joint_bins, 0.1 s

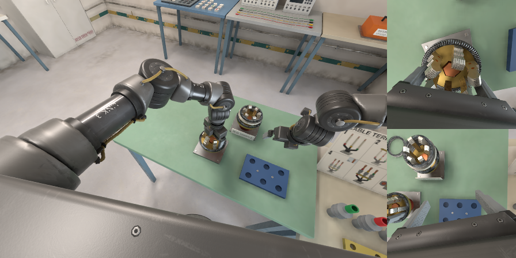R joints 93 41 -116 120 -62 -34 -14, 518 -275 204, 42 -1 -91, -4 -100 0, 110. L joints 81 -9 -118 60 -62 5 -62, 540 -5 92, 0 0 -100, -70 -71 0, 96. Torso joints 922. Base. Camera 120 13 757, 56 11 -82, 19 -98 0

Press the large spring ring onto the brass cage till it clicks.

128 128 128 128 128 128 128 255 128 127 128 127 128 128 128 236 128 128 128 128
